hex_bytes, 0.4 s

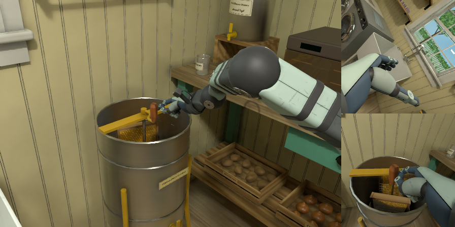R -12 448 827, -66 75 -5, -13 -5 99, 0, tips 27 66 79, 24 93 101, 5 34 53, -8 31 50. L -47 261 183, -33 -15 93, 92 -28 28, 81, tips 13 10 103, 18 -89 104, 3 -89 105, -11 -90 102. Camera 1377, 1 46 89, 100 -3 0

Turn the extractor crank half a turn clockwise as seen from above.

9F57D29F173481E798FFF8008008008057F48048008008008008008008017FD7FB800800800000800800800800800800800800800800800800
